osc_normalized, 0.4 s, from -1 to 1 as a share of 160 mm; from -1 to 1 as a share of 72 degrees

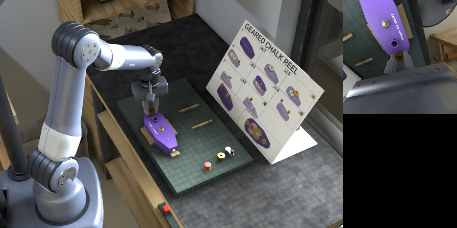R 381 269 86, 0 1 -100, -99 -15 0, 21. Base. Camera 206 -934 1273, 14 69 -71, 98 -20 0

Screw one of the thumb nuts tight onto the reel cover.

[0.000, 0.000, 0.006, -0.002, 0.002, -0.002, 0.34, 0.000, 0.000, 0.000]
